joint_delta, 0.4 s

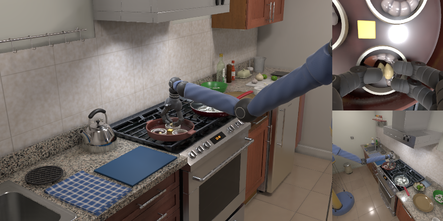R joints 35 36 41 51 11 -92 -23, 680 -1028 973, 10 -8 -99, 76 -64 12, 13, tips 0 -19 159, 15 17 160, -15 16 160. Torso joints 939. Base. Camera 868 1058 1780, -7 -94 -32, -100 8 -3

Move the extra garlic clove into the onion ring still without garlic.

R503501499495499503500487t500506500i500492500m500491500 B500500500
